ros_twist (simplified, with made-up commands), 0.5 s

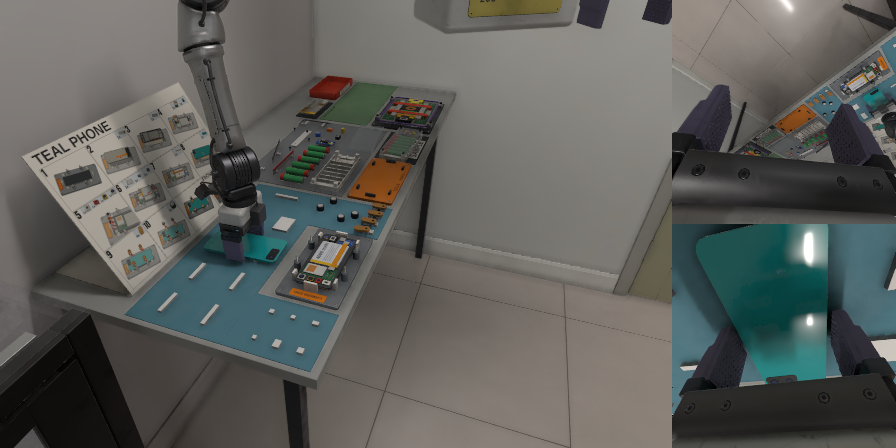R 179 -593 821, 0 0 -100, -85 52 0, 84. L 444 -66 1290, 0 0 -100, 0 -100 0, 94. Base. Camera 1007 -599 1413, -80 20 -56, 24 97 0

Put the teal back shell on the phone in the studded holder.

right_twist: {linear: {x: 0.000, y: 0.000, z: 0.000}, angular: {x: 0.00, y: 0.00, z: 0.00}}
right_gripper: {position: 0.070}
left_twist: {linear: {x: 0.000, y: 0.000, z: 0.000}, angular: {x: 0.00, y: 0.00, z: 0.00}}
left_gripper: {position: 0.094}
cmd_vel: {linear: {x: 0.000, y: 0.000}, angular: {z: 0.000}}
